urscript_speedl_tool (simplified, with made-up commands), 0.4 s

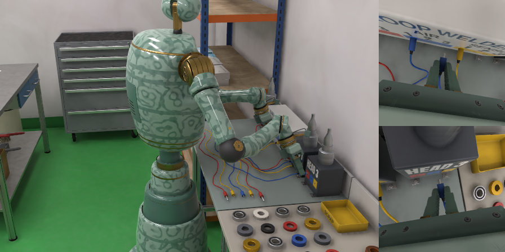R 442 822 1457, 41 87 -28, 13 -36 -92, 12. L 387 822 1841, 37 93 3, 12 -2 -99, 12. Base. Camera 908, 0 39 92, 100 0 0

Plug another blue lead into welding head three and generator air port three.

right: speedl(in_tool([-0.006, -0.022, 0.052, 0.00, 0.00, 0.00]), a=5)
right: rq_move(254)
left: speedl(in_tool([-0.007, -0.006, 0.055, 0.01, 0.00, -0.02]), a=5)
left: rq_move(255)
set_base([0.000, 0.000, 0.000])
